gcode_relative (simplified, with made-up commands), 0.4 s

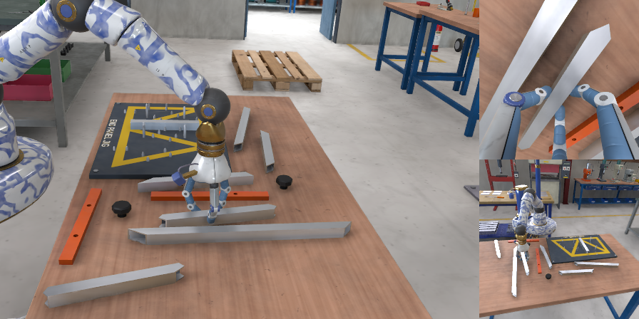R 271 -502 25, 1 0 -100, 63 78 1, 32, tips 0 -21 147, 21 14 147, -21 14 147. Base. Camera -504 -1075 604, 76 49 -42, 56 -82 6

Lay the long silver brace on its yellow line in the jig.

G91 G1 X0.4 Y1.1 Z29.8 A0.0 B0.0 C0.0 S16.5
